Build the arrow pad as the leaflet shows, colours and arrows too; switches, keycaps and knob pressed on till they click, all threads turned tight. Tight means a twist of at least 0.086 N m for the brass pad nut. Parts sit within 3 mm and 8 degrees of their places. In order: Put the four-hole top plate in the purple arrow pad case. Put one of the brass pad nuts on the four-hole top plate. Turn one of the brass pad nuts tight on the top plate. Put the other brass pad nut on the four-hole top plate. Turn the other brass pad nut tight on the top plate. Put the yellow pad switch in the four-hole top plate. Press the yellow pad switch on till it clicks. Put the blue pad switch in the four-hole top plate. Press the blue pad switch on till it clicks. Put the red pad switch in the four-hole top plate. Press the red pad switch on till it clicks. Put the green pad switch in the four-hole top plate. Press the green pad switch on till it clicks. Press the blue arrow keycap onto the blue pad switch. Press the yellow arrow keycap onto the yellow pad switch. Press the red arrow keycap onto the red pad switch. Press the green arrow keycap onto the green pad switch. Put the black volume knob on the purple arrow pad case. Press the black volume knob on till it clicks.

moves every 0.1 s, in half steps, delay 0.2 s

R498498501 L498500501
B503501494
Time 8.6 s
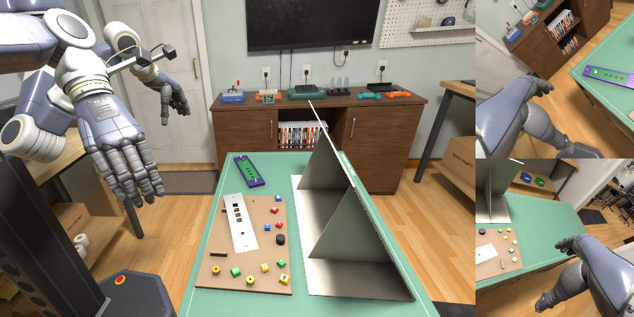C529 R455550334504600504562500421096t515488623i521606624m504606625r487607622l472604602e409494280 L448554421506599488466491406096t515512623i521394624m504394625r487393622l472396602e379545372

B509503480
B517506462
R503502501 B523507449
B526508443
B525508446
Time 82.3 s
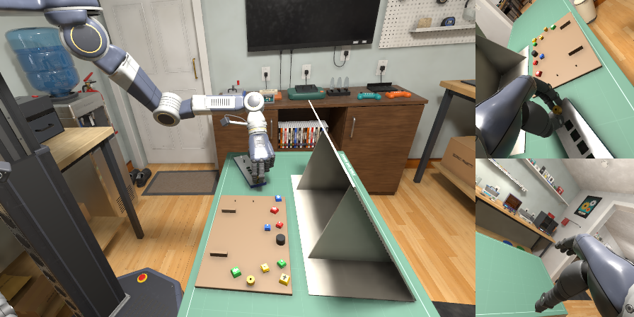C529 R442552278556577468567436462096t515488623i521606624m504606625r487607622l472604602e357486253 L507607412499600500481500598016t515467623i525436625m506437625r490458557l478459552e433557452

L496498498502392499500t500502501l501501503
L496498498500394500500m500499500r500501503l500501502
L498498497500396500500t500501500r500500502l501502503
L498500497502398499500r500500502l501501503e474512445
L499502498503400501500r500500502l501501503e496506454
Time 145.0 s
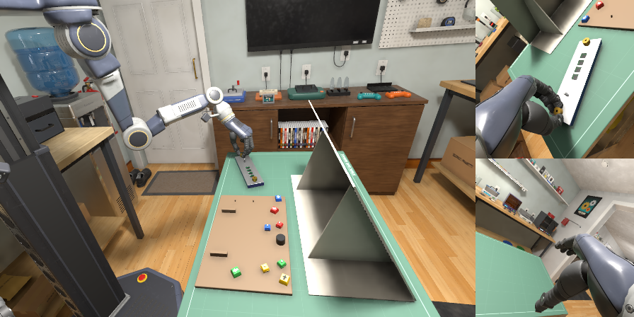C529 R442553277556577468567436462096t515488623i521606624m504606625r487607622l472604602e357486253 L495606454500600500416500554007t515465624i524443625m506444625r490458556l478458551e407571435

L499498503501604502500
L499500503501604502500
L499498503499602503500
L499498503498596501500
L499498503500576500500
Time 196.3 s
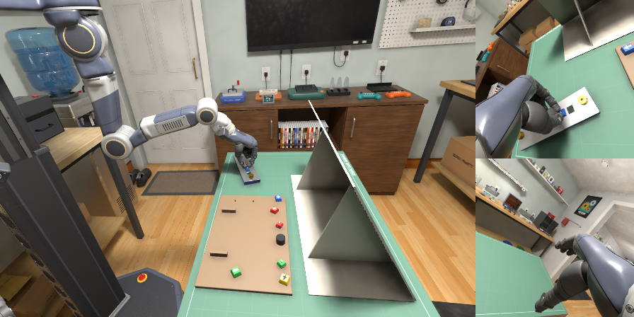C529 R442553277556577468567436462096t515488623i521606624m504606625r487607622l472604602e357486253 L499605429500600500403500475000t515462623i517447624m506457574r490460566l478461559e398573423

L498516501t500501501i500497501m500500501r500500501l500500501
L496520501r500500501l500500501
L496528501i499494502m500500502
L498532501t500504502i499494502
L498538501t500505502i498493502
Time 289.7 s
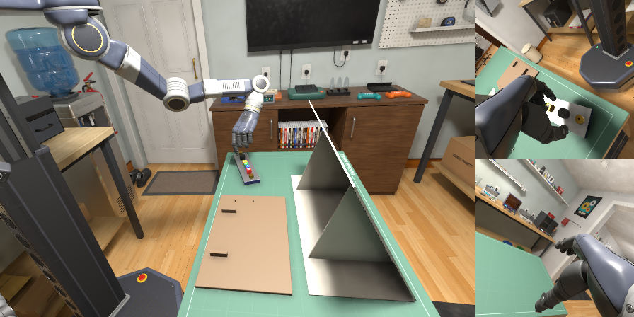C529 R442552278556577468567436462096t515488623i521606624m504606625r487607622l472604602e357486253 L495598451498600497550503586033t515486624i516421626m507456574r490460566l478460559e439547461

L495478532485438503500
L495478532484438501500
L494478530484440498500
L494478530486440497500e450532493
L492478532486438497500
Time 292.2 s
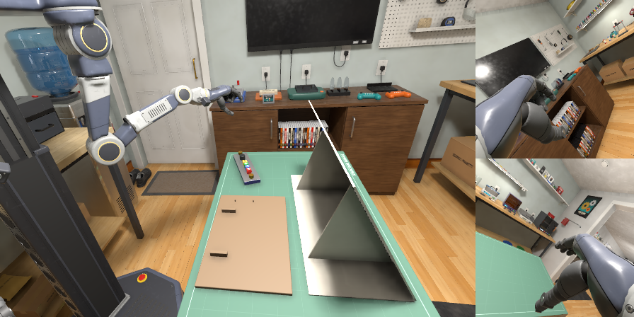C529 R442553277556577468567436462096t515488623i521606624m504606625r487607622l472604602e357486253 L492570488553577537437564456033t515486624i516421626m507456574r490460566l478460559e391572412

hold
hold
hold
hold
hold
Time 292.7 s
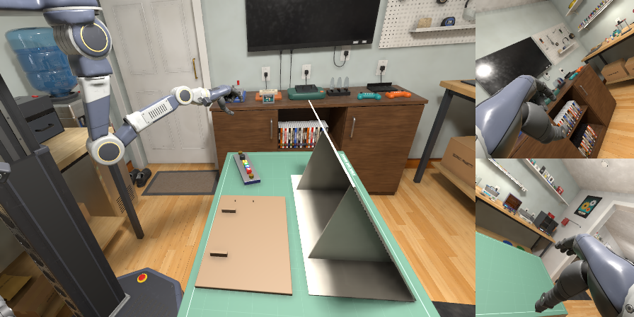C529 R442553277556577468567436462096t515488623i521606624m504606625r487607622l472604602e357486253 L492570488552577537437564456033t515486624i516421626m507456574r490460566l478460559e391572413

hold
hold
hold
hold
hold
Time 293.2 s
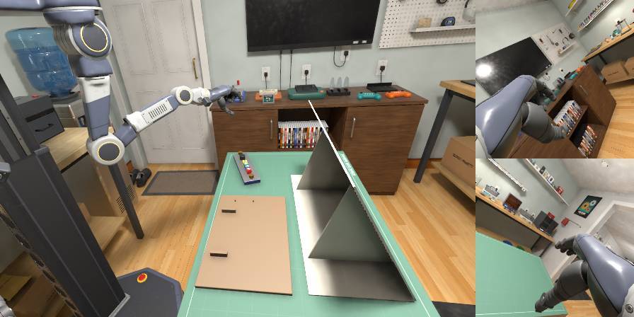C529 R442553277556577468567436462096t515488623i521606624m504606625r487607622l472604602e357486253 L492570488552577537437564456033t515486624i516421626m507456574r490460566l478460559e391572413

done
